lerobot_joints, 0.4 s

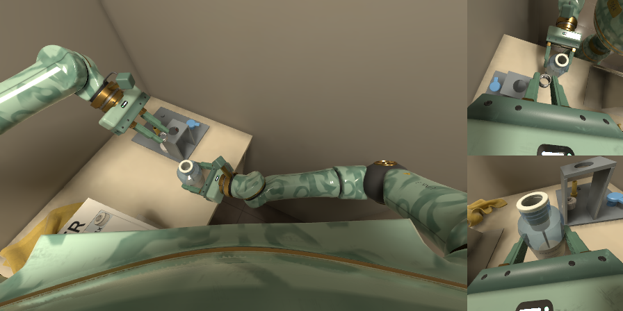R joints 43 24 -96 106 -15 -29 72, 324 118 63, 36 86 -37, 92 -39 0, 68. L joints 60 57 -63 107 135 -90 -45, 393 180 192, -21 -60 -77, -93 37 -4, 22. Torso joints 388. Base. Camera 113 -3 586, 47 -2 -88, -4 -100 0
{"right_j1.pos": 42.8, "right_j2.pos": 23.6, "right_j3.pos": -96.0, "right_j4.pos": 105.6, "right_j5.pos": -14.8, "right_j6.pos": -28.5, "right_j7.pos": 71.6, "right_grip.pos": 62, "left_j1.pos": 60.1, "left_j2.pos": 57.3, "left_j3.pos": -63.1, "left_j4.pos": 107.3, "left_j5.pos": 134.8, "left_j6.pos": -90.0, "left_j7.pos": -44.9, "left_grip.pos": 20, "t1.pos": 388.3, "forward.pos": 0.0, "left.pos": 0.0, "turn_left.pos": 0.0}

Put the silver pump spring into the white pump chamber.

{"right_j1.pos": 42.8, "right_j2.pos": 23.6, "right_j3.pos": -96.0, "right_j4.pos": 105.6, "right_j5.pos": -14.8, "right_j6.pos": -28.6, "right_j7.pos": 71.6, "right_grip.pos": 57, "left_j1.pos": 56.9, "left_j2.pos": 53.2, "left_j3.pos": -66.5, "left_j4.pos": 118.0, "left_j5.pos": 127.1, "left_j6.pos": -85.7, "left_j7.pos": -38.3, "left_grip.pos": 15, "t1.pos": 388.2, "forward.pos": 0.0, "left.pos": 0.1, "turn_left.pos": 0.0}
